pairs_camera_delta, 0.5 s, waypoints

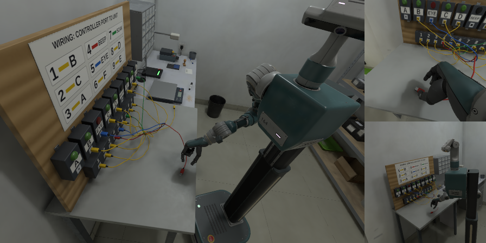R 28 195 852, -32 93 15, -94 -33 1, 18, tips 15 24 124, 15 70 125, 6 44 74, -10 40 66, -22 40 59. Base. Camera 1562, 15 -75 -65

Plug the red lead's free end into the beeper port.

position x=+6 y=+19 z=+16 rotation rx=-7.0 ry=+5.4 rz=+0.0 grip=-1 thumb thumb_x=+0 thumb_y=+0 thumb_z=+0 index index_x=+0 index_y=+0 index_z=+0 middle middle_x=+0 middle_y=+0 middle_z=+0 ring ring_x=+0 ring_y=+0 ring_z=-1 little little_x=+0 little_y=+0 little_z=+0 | base forward=+0 left=+0 turn_left=+0.0
